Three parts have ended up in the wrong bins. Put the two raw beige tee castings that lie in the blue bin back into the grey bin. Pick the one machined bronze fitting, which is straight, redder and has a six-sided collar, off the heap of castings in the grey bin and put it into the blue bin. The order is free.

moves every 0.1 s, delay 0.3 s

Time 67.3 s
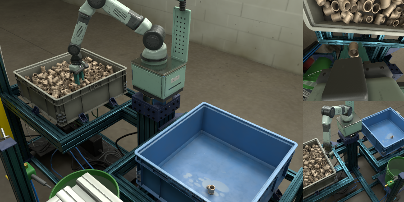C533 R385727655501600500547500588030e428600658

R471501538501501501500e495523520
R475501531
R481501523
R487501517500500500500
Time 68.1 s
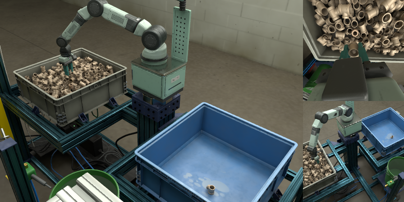C533 R363728683500600500548500588030e425617672

R492503491500504500500
R484506482500509500500
R481509476500513500500
R480511475500515500500
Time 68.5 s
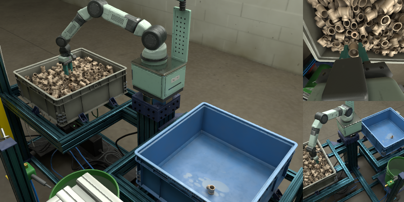C533 R363728683500600500549500587030e424618671

R484519480500512500500
R489526486500508501500
R495528494500504501500
R498526498500502500500
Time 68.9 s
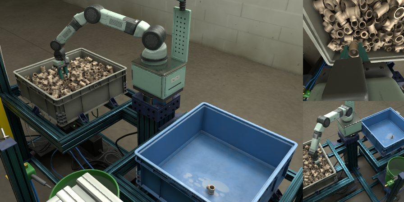C533 R354733673501600500565500576030e418627663

R500520500
R500515500
R499509500
R500506500500500500513
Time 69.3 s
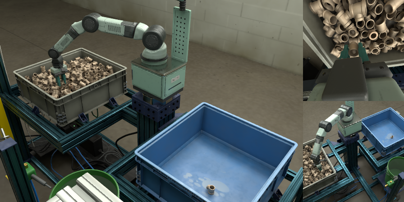C533 R352744671500600500569500572030e416637661

hold
hold
hold
hold
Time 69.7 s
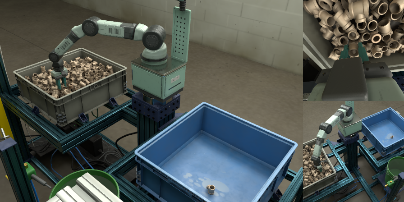C533 R352748671500600500569500572041e416640661

hold
R500490500500495500500
R500481500500490500500
R500479500500486500500
R501484500500483500500
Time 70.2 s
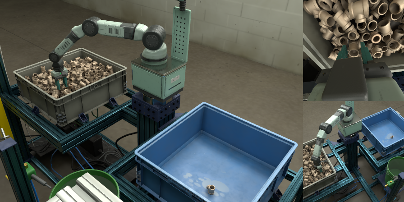C533 R352747671500600500567500574043e416638662

R502486502500482500500
R502487504500481500500
R503489506500481499500
R504491507500481500500
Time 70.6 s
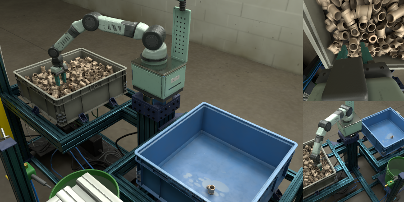C533 R352739671500600500547500588043e418631663

R506495509500481500500
R507497510500482500507
R507499511500482500500
R507500510500481500500e506498515
